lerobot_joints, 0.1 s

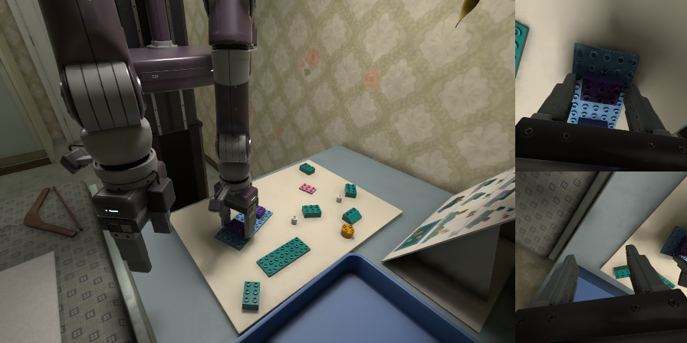R joints 7 51 13 91 0 25 -55, 487 -241 972, 0 0 -100, -74 67 0, 64. L joints -34 82 -1 89 -2 10 147, 393 -31 817, 0 1 -100, -93 -36 0, 64. Torso joints 867. Base. Camera 793 -272 1269, -68 51 -53, 60 80 1
{"right_j1.pos": 7.0, "right_j2.pos": 51.4, "right_j3.pos": 12.6, "right_j4.pos": 91.2, "right_j5.pos": 0.3, "right_j6.pos": 24.6, "right_j7.pos": -54.9, "right_grip.pos": 68, "left_j1.pos": -33.7, "left_j2.pos": 81.7, "left_j3.pos": -0.5, "left_j4.pos": 89.4, "left_j5.pos": -2.4, "left_j6.pos": 9.6, "left_j7.pos": 147.0, "left_grip.pos": 69, "t1.pos": 867.0, "forward.pos": 0.0, "left.pos": 0.0, "turn_left.pos": 0.0}

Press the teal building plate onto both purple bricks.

{"right_j1.pos": 7.0, "right_j2.pos": 51.4, "right_j3.pos": 12.6, "right_j4.pos": 91.2, "right_j5.pos": 0.3, "right_j6.pos": 24.6, "right_j7.pos": -54.9, "right_grip.pos": 68, "left_j1.pos": -33.8, "left_j2.pos": 81.2, "left_j3.pos": -0.5, "left_j4.pos": 89.8, "left_j5.pos": -2.3, "left_j6.pos": 9.6, "left_j7.pos": 147.0, "left_grip.pos": 69, "t1.pos": 867.0, "forward.pos": 0.1, "left.pos": -0.1, "turn_left.pos": 0.0}
